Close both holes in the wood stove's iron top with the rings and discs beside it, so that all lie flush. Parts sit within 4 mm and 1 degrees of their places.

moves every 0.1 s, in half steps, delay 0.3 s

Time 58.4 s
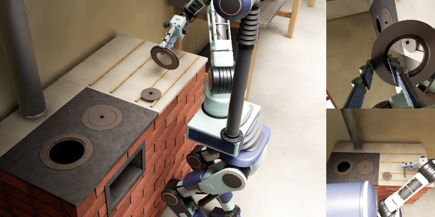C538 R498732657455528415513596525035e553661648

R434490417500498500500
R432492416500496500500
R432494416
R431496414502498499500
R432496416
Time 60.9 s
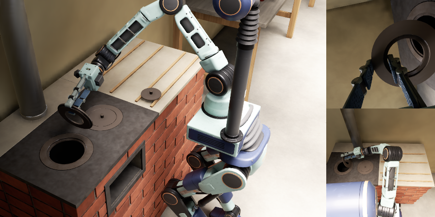C538 R412735552461528412512596526035e508660620

hold
R501518502
R499536503
R499544503
R500538500
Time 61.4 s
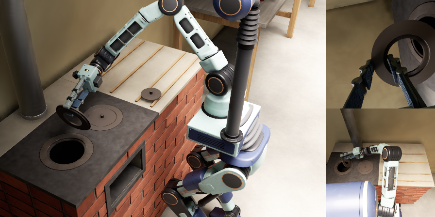C538 R412736551461528412511596526035e507660620

R498528492505500497500
R494518485512502494500
R492510477522500491500
R490510472528500488500
R486512469529500487500
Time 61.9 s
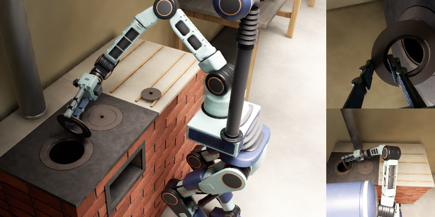C538 R410746550461532414513595530035e502664621

R485514467529502487500
R486516469530502489500
R487518471530500489500
R486520473529500487500
R486522473529500487500
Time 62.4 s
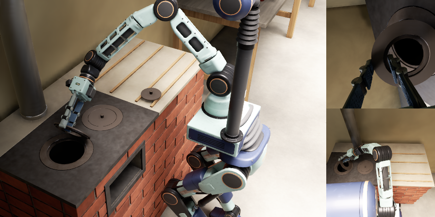C538 R407750541467560427524580555035e501658603

R489524474530500489500
R489524474530502489500
R488524477529502487500
R489526479528500488500
R492526484529500487500
